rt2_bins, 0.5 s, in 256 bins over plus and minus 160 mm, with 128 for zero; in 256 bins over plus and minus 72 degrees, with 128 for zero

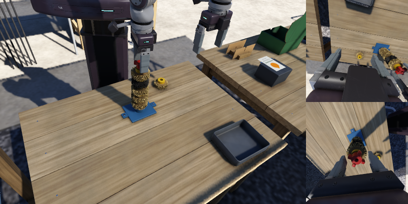R 307 198 1009, 0 0 -100, -95 -30 0, 66. L 263 437 1063, 0 1 -100, 48 -88 -1, 94. Base. Camera 900 192 1414, -70 7 -71, 3 100 7

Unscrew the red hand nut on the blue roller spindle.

0 129 128 127 128 128 22 76 128 128 128 128 128 128 0 128 128 128
